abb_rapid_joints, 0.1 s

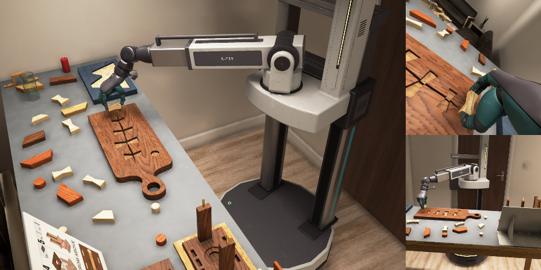R joints 54 83 129 25 -56 -45, 508 -511 86, -2 1 -100, 95 -31 -2, 49, tips 16 14 122, 24 79 123, 7 78 123, -8 28 65, -17 31 57. Torso joints 699. Base. Camera 1115 834 1018, -50 -61 -61, -77 64 -2
MoveAbsJ [54.4,83.3,129.3,25.1,-55.8,-45.4], vmax, fine, tool0;
g_MoveTo 49.2;
Set_thumb [15.5,14.3,122.0];
Set_index [24.0,78.6,123.1];
Set_middle [6.7,78.4,122.8];
Set_ring [-7.9,28.3,65.4];
Set_little [-16.8,30.6,57.0];
Set_torso [699.0];
Set_base [0.0,0.0,0.0];

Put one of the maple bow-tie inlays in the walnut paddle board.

MoveAbsJ [53.5,83.2,122.6,25.7,-56.4,-45.9], vmax, fine, tool0;
g_MoveTo 34.3;
Set_thumb [15.9,28.8,119.4];
Set_index [22.6,70.7,122.1];
Set_middle [6.3,69.8,120.8];
Set_ring [-8.0,28.4,63.2];
Set_little [-16.2,30.7,57.5];
Set_base [0.0,-0.2,0.0];
